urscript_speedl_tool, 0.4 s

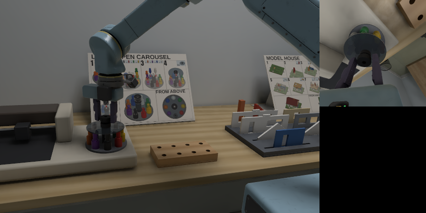R -123 231 646, 0 100 0, 94 0 -34, 38. Camera 358, 1 29 96, 100 -4 0

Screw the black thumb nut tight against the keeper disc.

speedl(in_tool([0.029, -0.012, -0.001, -0.01, 0.00, -1.84]), a=5)
rq_move(121)
